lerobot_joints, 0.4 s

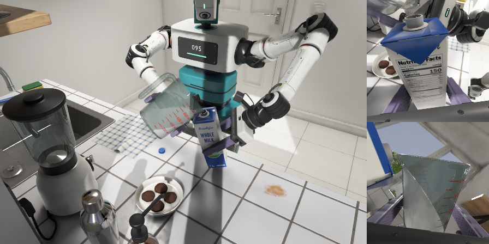R joints 93 -11 -118 69 -28 -72 -97, 645 194 291, 81 37 45, -4 -74 67, 108. L joints -34 132 7 94 5 50 -87, 506 267 129, 23 -69 -69, -89 -44 14, 66. Torso joints 375. Camera 1109 589 693, -67 -47 -57, -56 83 -2
{"right_j1.pos": 93.4, "right_j2.pos": -11.1, "right_j3.pos": -117.6, "right_j4.pos": 69.1, "right_j5.pos": -28.4, "right_j6.pos": -72.0, "right_j7.pos": -97.2, "right_grip.pos": 84, "left_j1.pos": -33.9, "left_j2.pos": 132.4, "left_j3.pos": 6.7, "left_j4.pos": 93.9, "left_j5.pos": 5.4, "left_j6.pos": 50.3, "left_j7.pos": -87.2, "left_grip.pos": 52, "t1.pos": 374.7}

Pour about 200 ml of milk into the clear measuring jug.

{"right_j1.pos": 93.4, "right_j2.pos": -11.0, "right_j3.pos": -117.5, "right_j4.pos": 69.3, "right_j5.pos": -28.4, "right_j6.pos": -72.1, "right_j7.pos": -97.3, "right_grip.pos": 79, "left_j1.pos": -33.5, "left_j2.pos": 132.4, "left_j3.pos": 6.5, "left_j4.pos": 94.1, "left_j5.pos": 5.3, "left_j6.pos": 50.3, "left_j7.pos": -87.1, "left_grip.pos": 48, "t1.pos": 375.0}
